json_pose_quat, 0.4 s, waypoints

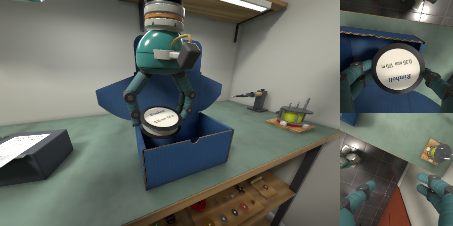R 439 -398 1073, 13 -4 -99, 75 -65 13, 73, tips 0 -46 146, 12 44 146, -12 44 146. L 424 18 923, 11 6 -99, -43 90 1, 82, tips 0 53 145, 12 -47 147, -12 -45 147. Base. Head 0 20. Camera 197 0 1011, 94 0 -34, 0 -100 0
{"right": {"position": [0.439, -0.398, 1.073], "rotation": [0.047, 0.906, 0.417, 0.050], "gripper": 0.073, "thumb": [0.000, -0.046, 0.146], "index": [0.012, 0.044, 0.146], "middle": [-0.012, 0.044, 0.146]}, "left": {"position": [0.424, 0.018, 0.923], "rotation": [0.063, -0.222, 0.973, 0.018], "gripper": 0.082, "thumb": [0.000, 0.053, 0.145], "index": [0.012, -0.047, 0.147], "middle": [-0.012, -0.045, 0.147]}, "base": [0.000, 0.000, 0.000], "head": [0.001, 0.349]}

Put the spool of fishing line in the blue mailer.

{"right": {"index": [0.012, 0.045, 0.146], "middle": [-0.012, 0.045, 0.146]}, "left": {"position": [0.458, -0.032, 0.915], "rotation": [0.068, -0.191, 0.979, 0.014], "gripper": 0.067, "thumb": [0.000, 0.036, 0.145], "index": [0.012, -0.035, 0.146], "middle": [-0.012, -0.033, 0.146]}}
